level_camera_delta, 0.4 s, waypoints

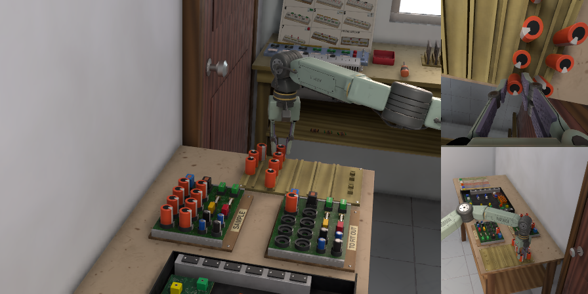R 191 764 1597, 0 100 0, -100 0 3, 26. Base. Camera 809, 1 43 90, 100 -3 0

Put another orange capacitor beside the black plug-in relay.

R500455496500504500474 B500500500
